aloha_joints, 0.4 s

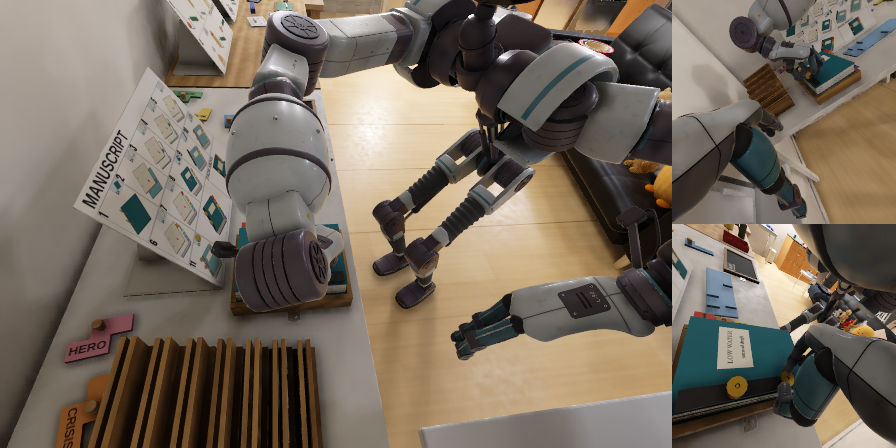R joints 134 -10 -102 60 -53 114 40, 666 217 83, -2 -3 -100, -85 -53 3, 9, tips 24 36 133, 27 75 135, 9 56 78. L joints 96 116 -57 132 107 -49 -5, 475 480 156, 0 0 -100, -92 39 0, 119, tips 22 14 152, 30 -130 154, 6 -130 154. Torso joints 285. Base. Camera 821 481 614, -37 -52 -77, -86 50 8
[1.683, 2.029, -0.992, 2.303, 1.859, -0.857, -0.089, 1.00, 0.022, 0.014, 0.152, 0.030, -0.130, 0.154, 0.006, -0.130, 0.154, 2.341, -0.178, -1.782, 1.039, -0.924, 1.988, 0.698, 0.07, 0.024, 0.036, 0.133, 0.027, 0.075, 0.135, 0.009, 0.056, 0.078, 0.285, 0.000, 0.000, 0.000]

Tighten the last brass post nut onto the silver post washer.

[1.684, 2.030, -0.989, 2.304, 1.861, -0.859, -0.089, 1.00, 0.022, 0.014, 0.152, 0.030, -0.130, 0.154, 0.006, -0.130, 0.154, 2.276, 0.001, -1.676, 1.152, -0.793, 1.650, 1.375, 0.00, 0.027, 0.050, 0.128, 0.028, 0.064, 0.130, 0.009, 0.056, 0.078, 0.284, 0.000, 0.000, 0.000]
